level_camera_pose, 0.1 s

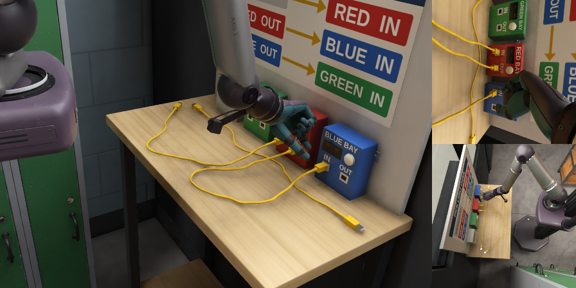R 212 437 790, 67 72 -17, 25 0 97, 19, tips 15 23 124, 15 71 126, 6 43 74, -10 40 66, -22 39 59. Base. Camera 1413, 3 48 88, 100 -5 0
R553609448567572483525500597019t500500500i500500500m500500500r500500500l500500500 B500500500

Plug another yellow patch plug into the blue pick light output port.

R556609441562572469545500589019r500500499l501500500
